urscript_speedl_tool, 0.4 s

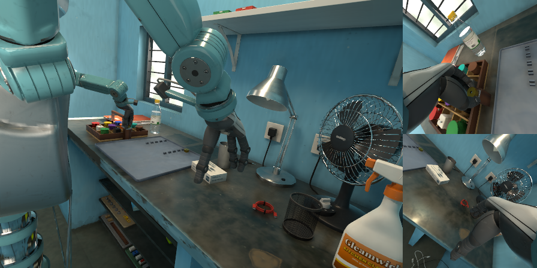R 60 170 382, 0 100 0, 71 0 71, 96, tips 15 -12 123, 21 106 124, 4 106 125. L -363 291 1090, 0 100 0, 0 0 -100, 24, tips 16 -27 124, 21 -67 125, 4 -67 125. Base. Camera 376, 3 25 97, 99 -13 0

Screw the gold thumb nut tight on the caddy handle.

speedl(in_tool([0.000, 0.000, 0.000, 0.00, 0.00, 0.00]), a=5) # right
rq_move(0) # right
set_thumb([0.000, 0.000, 0.000]) # right
set_index([0.000, 0.000, 0.000]) # right
set_middle([0.000, 0.000, 0.000]) # right
speedl(in_tool([0.000, -0.002, -0.002, 0.00, 0.01, -0.01]), a=5) # left
rq_move(240) # left
set_thumb([0.000, -0.017, -0.003]) # left
set_index([0.001, 0.009, 0.000]) # left
set_middle([0.000, 0.008, -0.001]) # left
set_base([0.000, 0.000, 0.000])
